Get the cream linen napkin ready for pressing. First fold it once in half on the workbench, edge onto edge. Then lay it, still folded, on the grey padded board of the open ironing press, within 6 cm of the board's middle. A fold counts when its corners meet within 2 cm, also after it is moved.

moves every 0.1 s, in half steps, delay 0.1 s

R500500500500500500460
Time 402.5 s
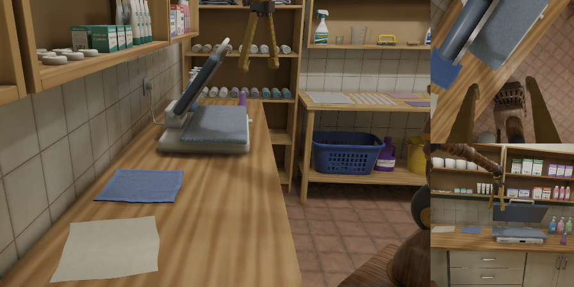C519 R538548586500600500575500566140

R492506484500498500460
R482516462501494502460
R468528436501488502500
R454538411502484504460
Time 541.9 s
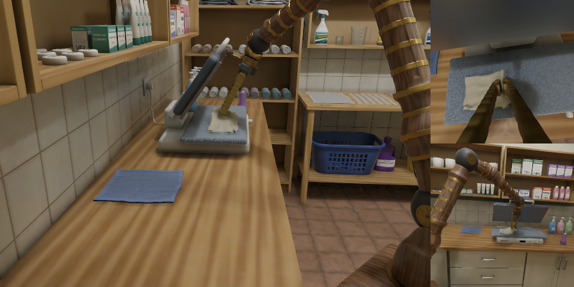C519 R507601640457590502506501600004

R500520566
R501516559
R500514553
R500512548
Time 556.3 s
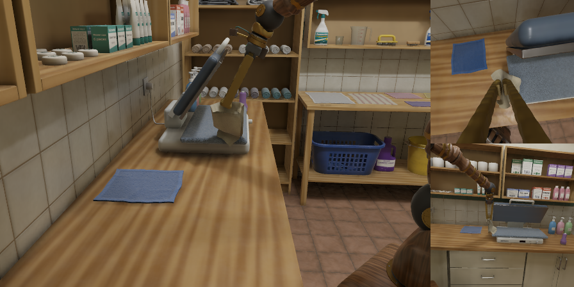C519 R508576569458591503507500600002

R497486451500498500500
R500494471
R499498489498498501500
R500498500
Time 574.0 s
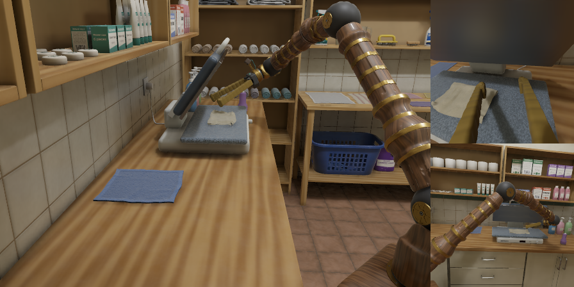C519 R498599692415546473470500596100

R498500501499502503500
hold
R500500500
R500498496
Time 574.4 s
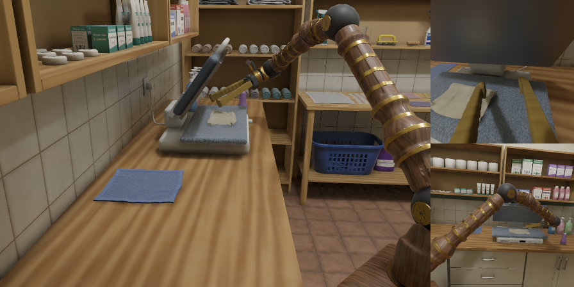C519 R498599692414544473471500596100

R499496474500506500500
R497494446500512500500
R495490418500518500500
R493490400500522500500
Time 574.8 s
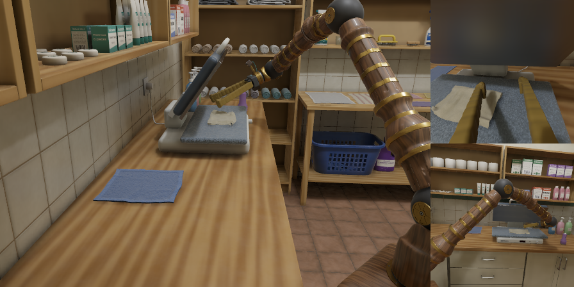C519 R497598682412543481479500598100

R492490393501524497500
R493494395501522497500
R489496397499520498500
R488498399499520498500
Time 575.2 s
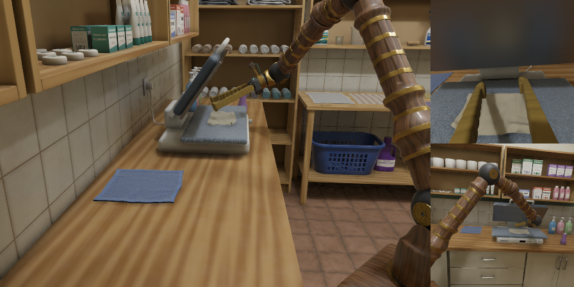C519 R496597662410542495495500600100

R486500403499520498500
R485502406499518498500
R481502407499518498500
R483502411499518498500
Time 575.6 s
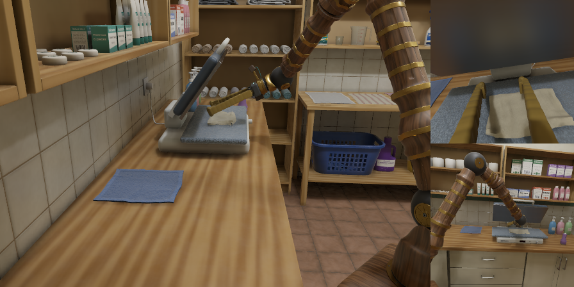C519 R492597638410542511513500599100

R482504414500518500500
R481506416500516500500
R483506431500512500500
R489504448500510500500
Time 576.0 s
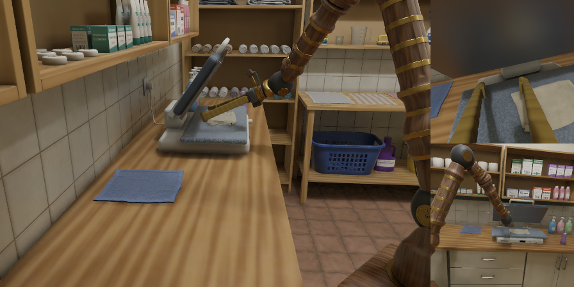C519 R489598622412542522524500597100

R493502470
hold
hold
hold
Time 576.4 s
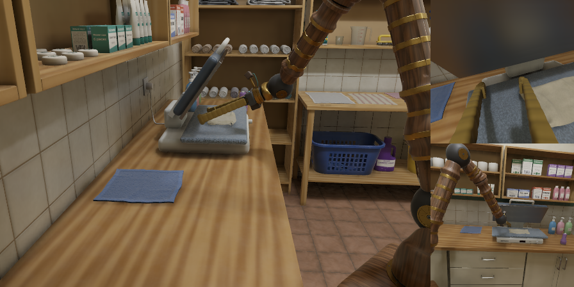C519 R488599617413542525528500596100

R524494495498500496500
R550488490497500493500
R570480485495498489500
R580476482496498486500
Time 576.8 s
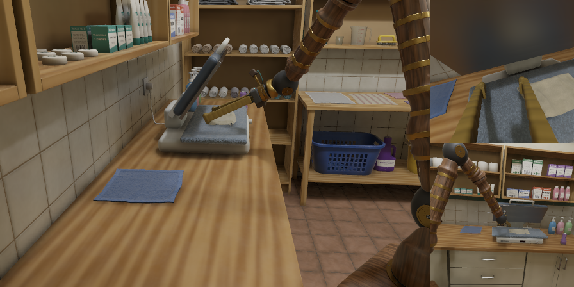C519 R497597615415546524527501596100

R586474482497498484500
R587472479496498482500
R587466475493498479500
R587460473493500477500
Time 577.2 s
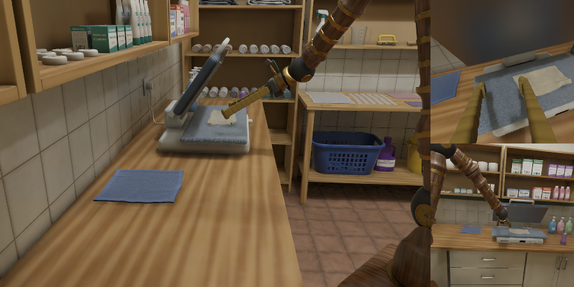C519 R514591611419555521526500597100

R581458471493500475500
R576456469492500473500
R575452467493500470500
R578450468493500470500
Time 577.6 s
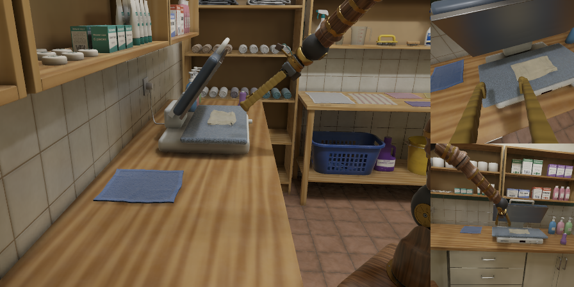C519 R531582605431570518526500597100

R568458475493500475500
R549472482493500481500
R526484490497500488500
R509494496
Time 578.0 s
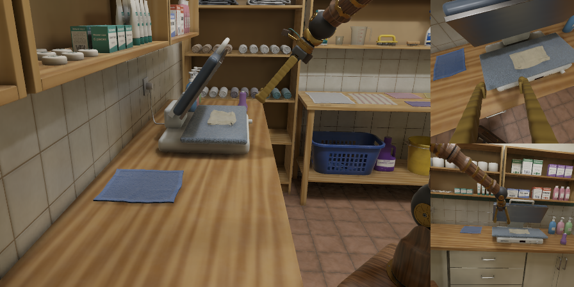C519 R544574601442580516526500597100

hold
hold
hold
hold
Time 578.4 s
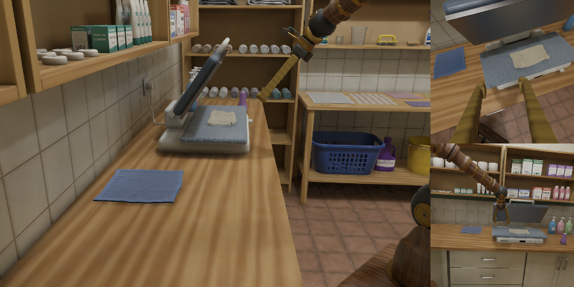C519 R545574600443581515526500597100

hold
hold
hold
hold
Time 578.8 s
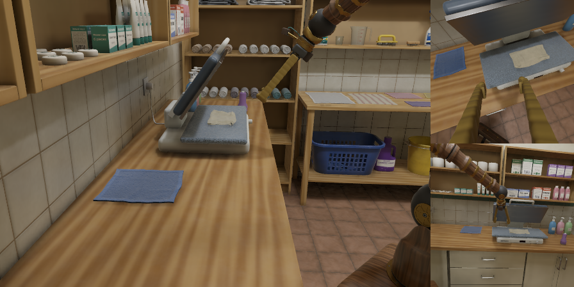C519 R545574600443581515526500597100

hold
hold
hold
hold
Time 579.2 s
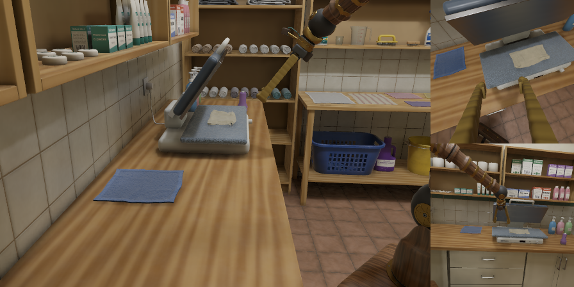C519 R545574600443581515526500597100

done
